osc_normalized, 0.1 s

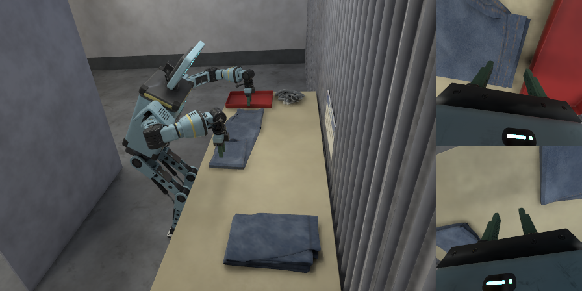R 493 -395 209, 1 0 -100, 1 100 0, 40. L 524 445 86, 0 -5 -100, 3 100 -5, 66. Base. Camera 844 -1711 1127, -23 81 -54, 97 20 -10

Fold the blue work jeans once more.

[0.000, 0.000, 0.000, 0.000, 0.000, 0.000, 0.27, 0.007, -0.004, -0.087, 0.000, 0.000, 0.000, -0.19, 0.000, 0.000, 0.000]
